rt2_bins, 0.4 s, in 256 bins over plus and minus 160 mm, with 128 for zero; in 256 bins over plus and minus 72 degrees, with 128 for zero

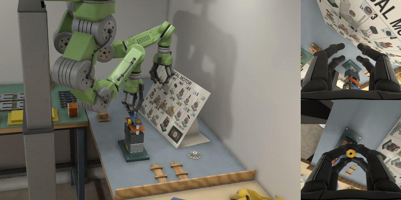R 282 16 989, -1 0 -100, 82 58 -1, 0, tips 19 -6 146, 18 5 146, -18 6 144, -18 -1 145. L 475 200 1040, 0 0 -100, 73 -68 0, 30, tips 19 23 147, 18 -23 147, -18 -23 147, -18 23 147. Base. Camera -103 -1388 1703, 29 86 -42, 96 -29 7

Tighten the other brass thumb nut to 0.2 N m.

0 128 128 129 128 127 106 230 128 113 133 128 149 135 128 144 135 128 107 135 128 128 128 128 128 128 195 128 128 128 128 128 128 128 128 128 128 128 128 128 128 128
